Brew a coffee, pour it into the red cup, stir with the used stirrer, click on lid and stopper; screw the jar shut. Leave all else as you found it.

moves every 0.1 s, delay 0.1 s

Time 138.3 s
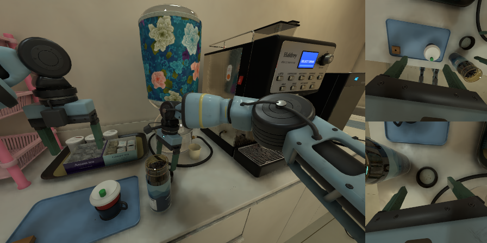C522 R482588351483598487438500579103e551526311 L431550319500600501596500528091e395520255 E483522

R498522499
R498530498500500500495
R498530499
R498525499
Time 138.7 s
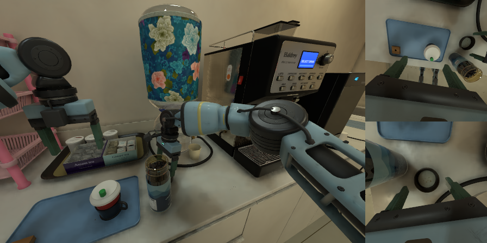C522 R482597351483598487438500579094e551530312 L431550319500600501596500528091e395520255 E483522

R498521498500500500495
R498517498e498506501
R499515499e498504500
R499508500
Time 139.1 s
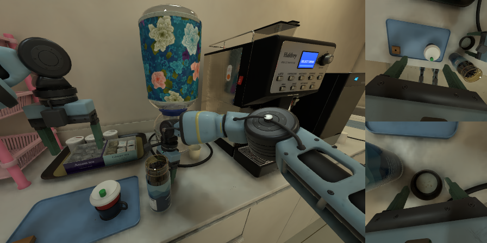C522 R481606350483598487438500579089e550535313 L431550319500600501596500528091e395520255 E483522

hold
R500499500
R500500500500500500495
hold
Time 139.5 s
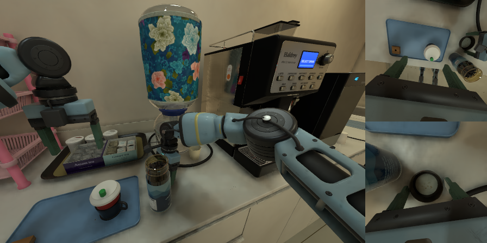C522 R481607350483598487438500579089e550535313 L431549319500600501596500528091e395520255 E483522

R500500500500500500495
R500500500500500500495
R500500500500500500495
R500500500500500500495
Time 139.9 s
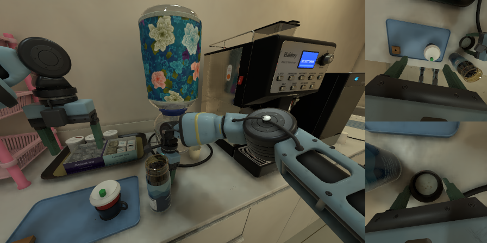C522 R481607350483598487438500579077e550535313 L431549319500600501596500528091e395520255 E483522

R500500500500500500495
hold
R500500500500500500495
hold
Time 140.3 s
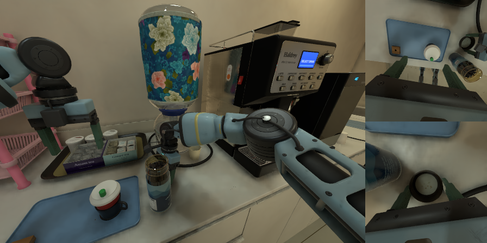C522 R481607350483598487438500579076e550535313 L431550319500600501596500528091e395520255 E483522

hold
R501487500
R502474501
R504465501
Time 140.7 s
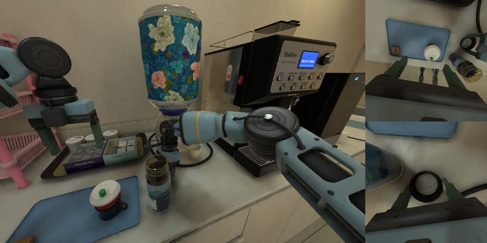C522 R481602350483598487438500579076e551532313 L431550319500600501596500528091e395520255 E483522

R507465501
R507469501499499505500
R506476501497498511500
R508478501495497519500
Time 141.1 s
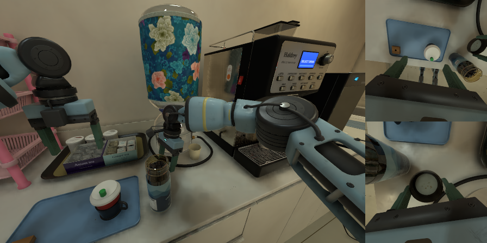C522 R484588351476596485437496578076e557528312 L431550319500600501596500528091e395520255 E483522

R509477500493497526500e547509503 L503500501500500499500
R512475500492496530500e551515501 L513501502503501494500
R514473498492495532500 L526501503507502487500
R514470495492495532500 L538501504510503480500
